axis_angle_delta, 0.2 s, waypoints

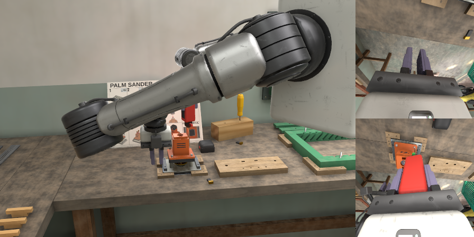R 553 -60 233, 2 -1 -100, -31 -95 1, 42. L 469 162 119, 0 0 -100, -60 -80 0, 15. Base. Camera -254 717 564, 70 -63 -32, -67 -74 -2

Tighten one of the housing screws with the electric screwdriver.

right position: -0.3 0.0 -0.6; rotation: 0.90 -0.26 0.35 0.5; gripper: 3.2
left position: -0.1 0.0 0.0; rotation: -0.27 -0.96 -0.01 0.5
base: 0.0 0.0 0.0
